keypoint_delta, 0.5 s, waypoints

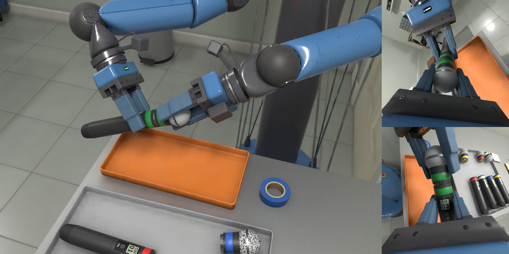R -99 517 539, 46 68 -57, -34 -46 -82, 35. L -40 492 525, -87 49 -8, 41 81 42, 47. Camera 645, 0 70 71, 100 0 0

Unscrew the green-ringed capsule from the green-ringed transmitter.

R500500500497495492504503508 L493487477501474581537583523
